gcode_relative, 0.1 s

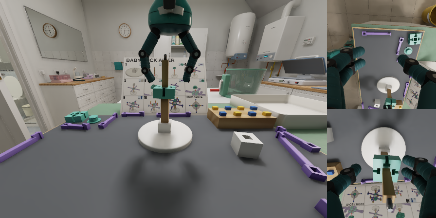R 478 -12 194, 1 1 -100, 2 100 1, 69, tips 0 -44 145, 12 43 146, -12 42 147. L 434 381 309, 0 0 -100, 100 0 0, 55, tips 0 37 145, 12 -36 147, -12 -36 147. Base. Head 0 20. Camera 201 0 209, 94 0 -34, 0 -100 0

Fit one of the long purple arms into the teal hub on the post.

T1 G91 G1 X-21.7 Y-8.3 Z8.0 A-0.2 B-0.1 C6.1 S70.2
T2 G91 G1 X0.0 Y0.0 Z0.0 A0.0 B0.0 C0.0 S55.9
